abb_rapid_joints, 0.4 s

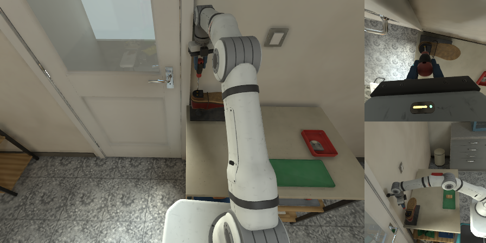R joints -11 48 52 -1 78 -9, 749 130 346, 3 -1 -100, 34 -94 2, 31. Torso joints 594. Base. Head 5 50. Camera 0 156 820, 64 5 -77, 8 -100 0
MoveAbsJ [-10.9,48.3,52.5,-0.7,77.6,-8.9], vmax, fine, tool0;
g_MoveTo 31.1;
Set_torso [593.9];
Set_base [0.0,0.0,0.0];
Set_head [4.6,50.4];

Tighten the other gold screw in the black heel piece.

MoveAbsJ [-10.7,48.3,52.8,-0.7,76.8,-61.8], vmax, fine, tool0;
g_MoveTo 21.8;
Set_base [0.1,0.0,0.0];
Set_head [4.7,50.3];
